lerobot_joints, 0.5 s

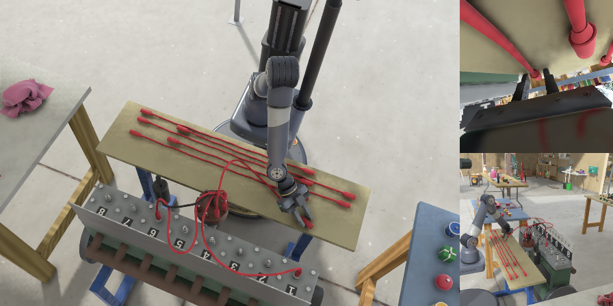R joints -25 37 104 98 29 53, 480 319 17, 34 70 -63, -90 44 0, 30. Torso joints 375. Base. Camera 1100 217 1419, -47 -15 -87, -37 93 4
{"j1.pos": -25.3, "j2.pos": 36.8, "j3.pos": 104.4, "j4.pos": 98.5, "j5.pos": 29.3, "j6.pos": 53.3, "grip.pos": 28, "t1.pos": 375.4, "forward.pos": 0.0, "left.pos": 0.0, "turn_left.pos": 0.0}

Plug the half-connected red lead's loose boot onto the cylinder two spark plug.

{"j1.pos": -25.3, "j2.pos": 36.8, "j3.pos": 104.3, "j4.pos": 98.1, "j5.pos": 29.3, "j6.pos": 53.6, "grip.pos": 0, "t1.pos": 375.4, "forward.pos": -0.1, "left.pos": 0.1, "turn_left.pos": 0.0}
